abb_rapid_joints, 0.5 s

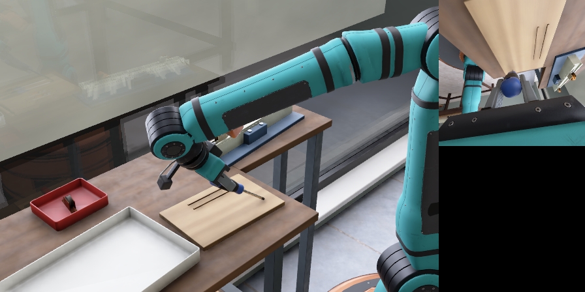R joints -59 -1 112 -21 101 147, 360 347 122, 4 -62 -78, 100 7 0, 33. Camera -470 968 817, 70 -51 -50, -60 -80 -1
MoveAbsJ [-59.1,-1.0,112.2,-21.1,100.9,147.2], vmax, fine, tool0;
g_MoveTo 33.0;

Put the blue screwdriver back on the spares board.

MoveAbsJ [-60.9,4.2,114.3,-19.4,94.5,151.3], vmax, fine, tool0;
g_MoveTo 22.7;
